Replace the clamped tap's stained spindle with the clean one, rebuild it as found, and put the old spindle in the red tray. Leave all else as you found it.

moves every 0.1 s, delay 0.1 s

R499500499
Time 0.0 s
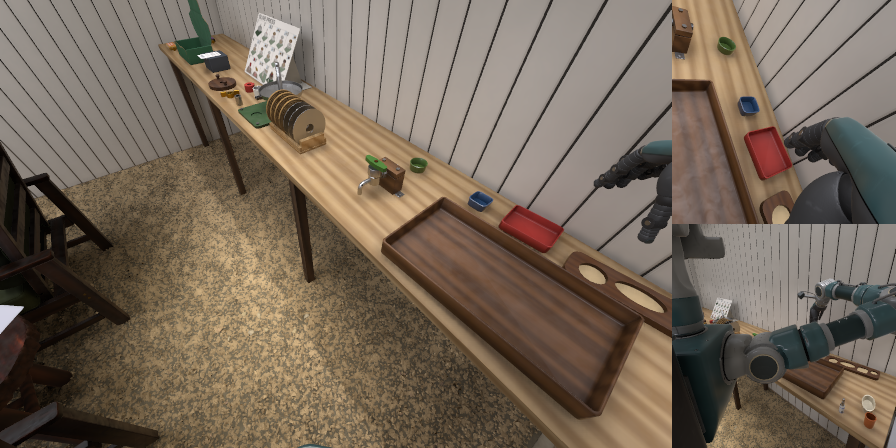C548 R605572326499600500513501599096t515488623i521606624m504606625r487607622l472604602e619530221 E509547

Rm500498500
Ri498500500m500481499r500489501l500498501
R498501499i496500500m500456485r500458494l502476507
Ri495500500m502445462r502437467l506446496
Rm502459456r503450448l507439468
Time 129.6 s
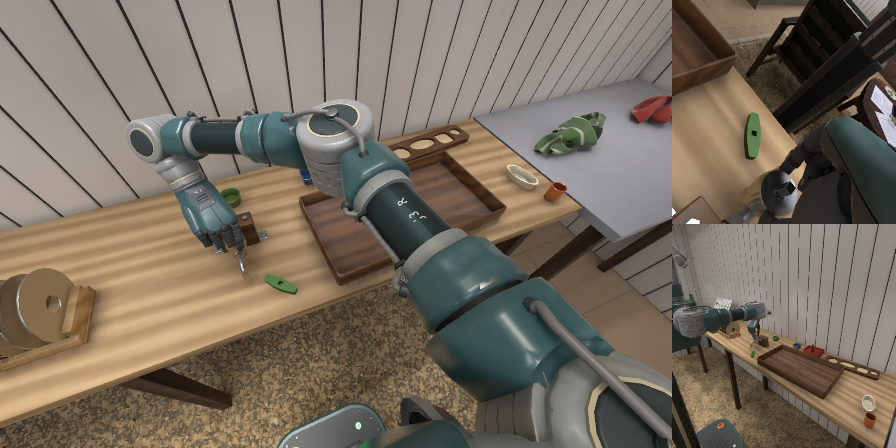C553 R442617329500600500567500426024t515519625i515574626m507543574r490540566l479539560e498557323 E479552

R500501499500508500500t501513497i502483496m500500497r500500497l500501498e504493501
R500501499500517500500t502521495i503476493l501500497
R500501500500533501500t502522494i503476493m500500497r500500497l501501497
R500502499500548501500t503522495i503476493m500500497r500500497l501501497e534501514
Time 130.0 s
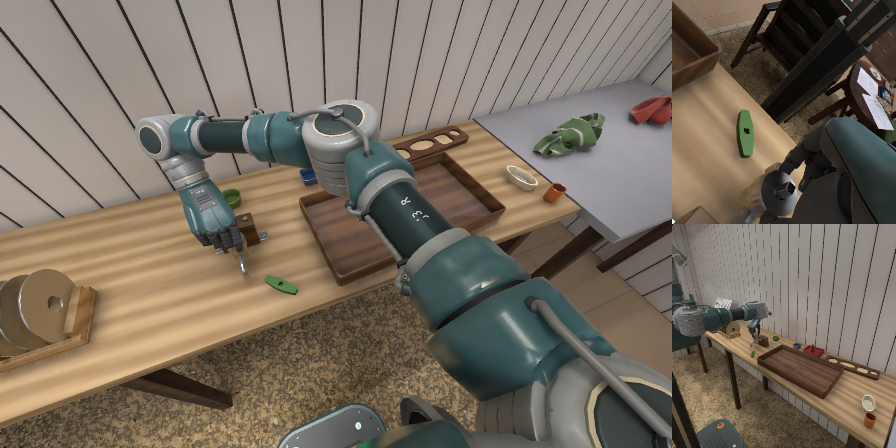C553 R442618330500600500546500411022t515521624i516572625m507543571r490540563l479539557e503559325 E479552

R501501499500555500500m500500497r500500497
R500501499500556500500m500500497r500500497l500500498e553497513
R500501499500556501500m500500497r500500497l500500498
R500501499500556501500e556490507
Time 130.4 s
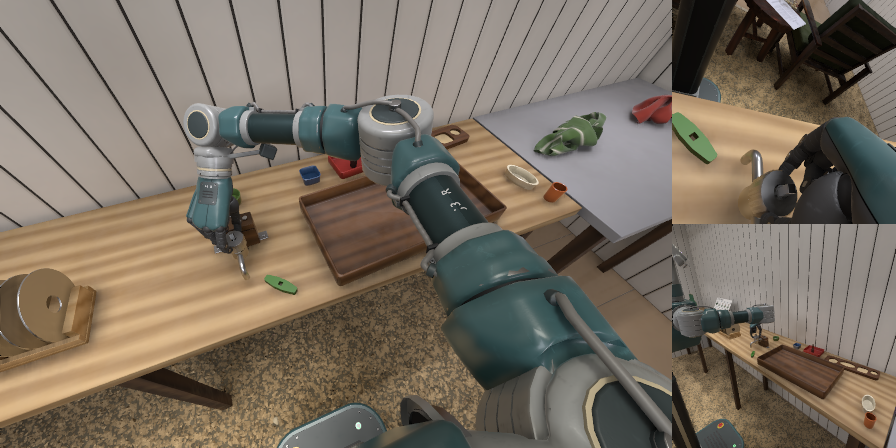C553 R442618329500600500468500405022t515521624i515572625m507543568r490540560l479540554e523559330 E479552

R500501499500556501500m500500497r500501497l500501498
R500501499500554501500
R500501498500548501500e532468498
R500501499501543501500m500501498r500501499l500501499e517455496
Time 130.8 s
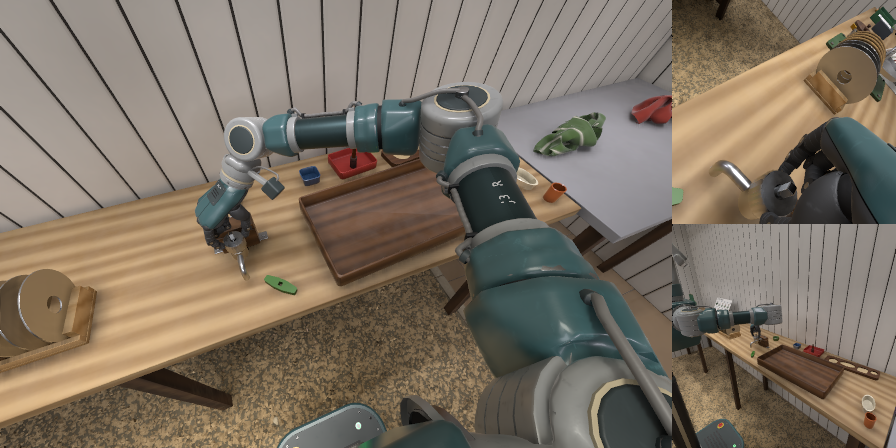C553 R442618329500600500411500454022t515521624i515572625m507543565r490541557l478541552e540551331 E479552

R500501499501538500500
R500501498500531501500e496452492
R499501498500525501500m500501499r499502499
R499500498500523500500e487460490
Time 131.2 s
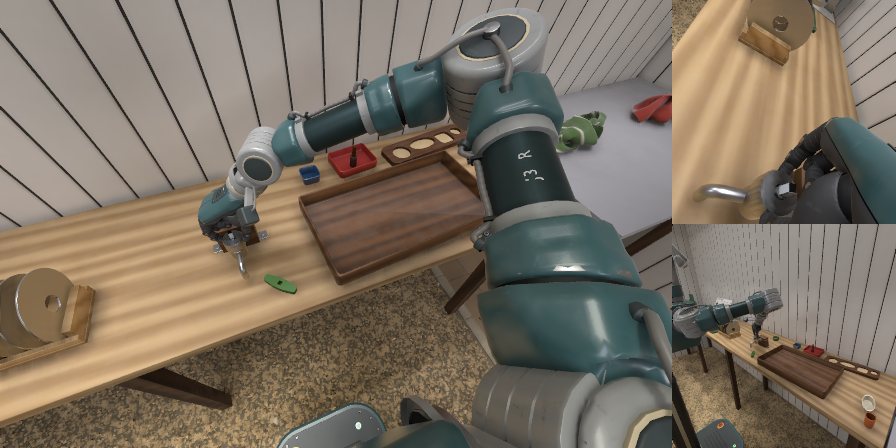C553 R442617329500600500400500499022t515521624i515572625m507545563r490542556l478542551e538532328 E479552

R500500498500523500500e493478494
R500501497500525500500e505502501
R500501497500531500500e513526507
R499501499500537501500e506530507
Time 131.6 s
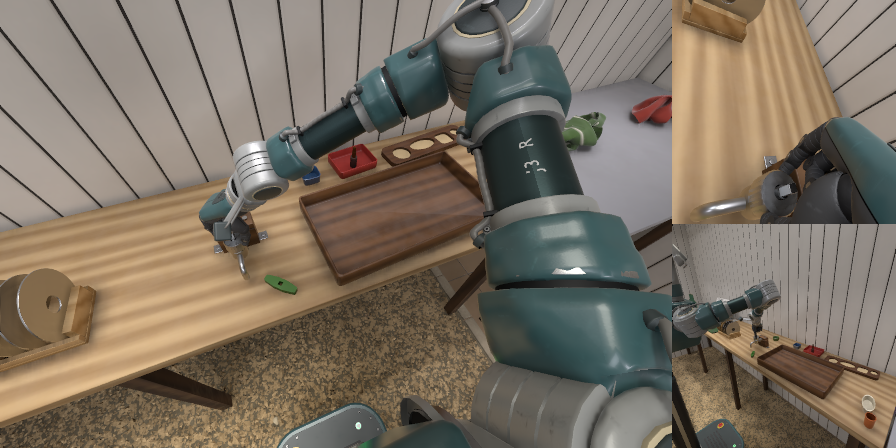C553 R442618329500600500407501535022t514521624i515572625m507545563r490543556l478542551e538533329 E479552

R499500499500543501500t505522494
R499500498500549500500
R498500498500554500500
R498500498501557500500e453502497
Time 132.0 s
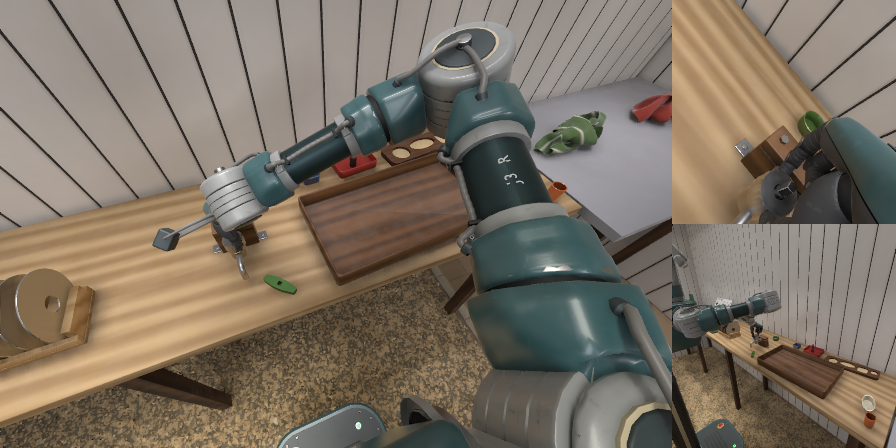C553 R442618329499600499450501587023t515521624i515572625m507545563r490543556l478542551e529541330 E479552

R499500498501557500500
R499500498500556500500e454505492
R499500498499556500500e455502489
R499500498499557500500
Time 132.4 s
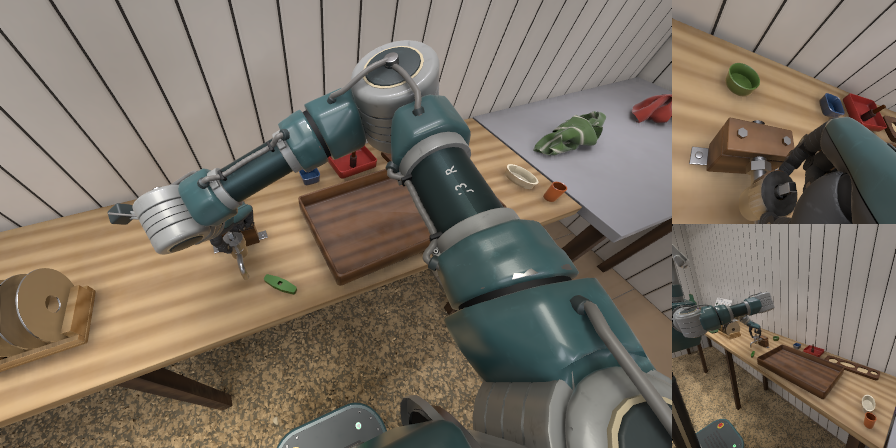C553 R442618330499600500538501592023t514521624i515572625m507545563r490543556l478542551e510544327 E479552

R499500498500557499500e466510489
R500501498499556499500e468500487
R500500498499547499500
R500500498500486500500t511523495e510498504
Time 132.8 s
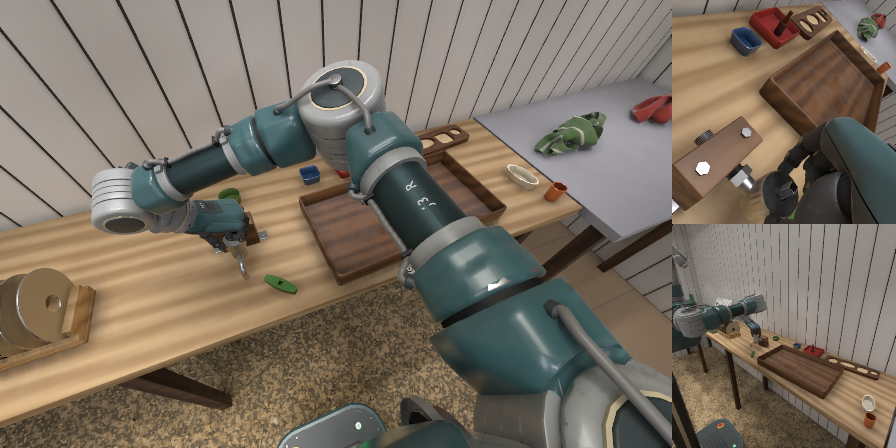C553 R442618330500600501587500549022t509521623i517572625m507545563r490543556l478542551e498547323 E479552

hold
R500500498501485500500
hold
hold
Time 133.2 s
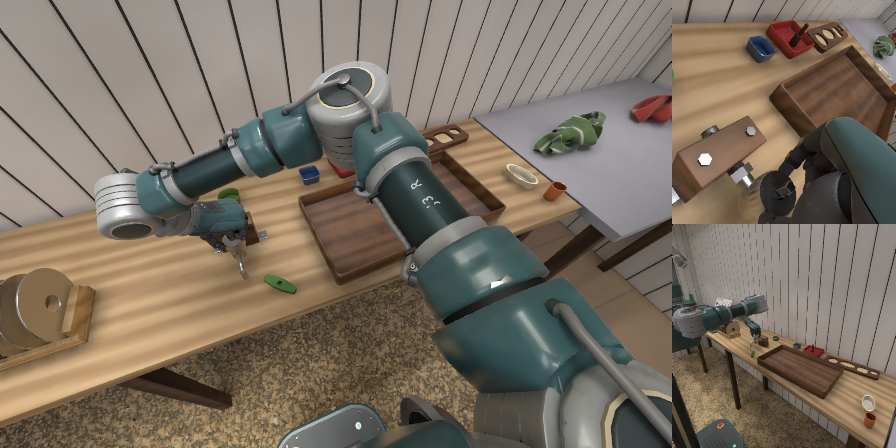C553 R442618330499600501570500571023t515521624i515572625m507545563r490543556l478542551e502548325 E479552

R499501499500505500500
R499501499500510500500
R498501499500512500500e492493496
R498501499500511500500e492486495
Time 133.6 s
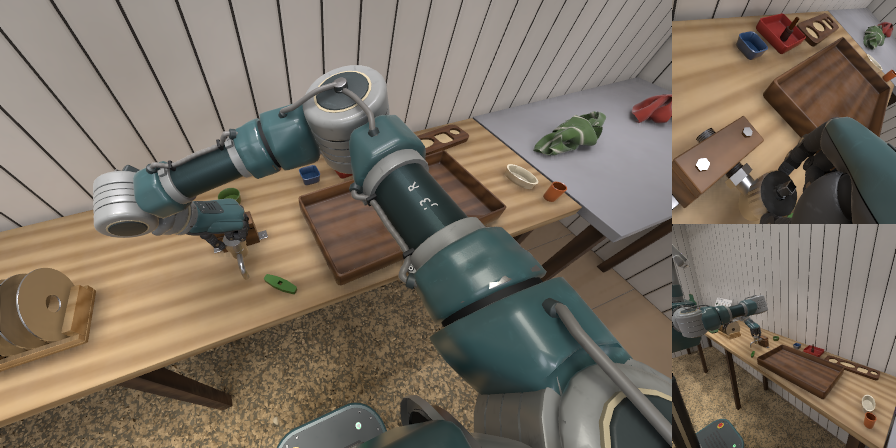C553 R442618330499600501578500563023t513520624i516572625m507545563r490543556l478542551e500548324 E479552

R499500499500507500500
Rt511523494
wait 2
Rt506512498i500488498
Rt499500500i500499500
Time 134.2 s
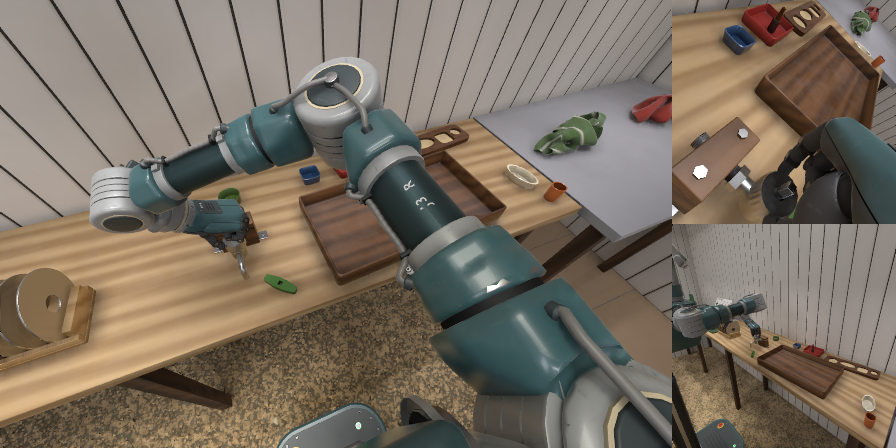C553 R442618330499600501581500559023t512520624i516572626m507545563r490543556l478542551e499546323 E479552

R499500499t500499500i500501500
Rt501498500i501501500
R500500498t501498500i500501500
Rt501497500i500502500
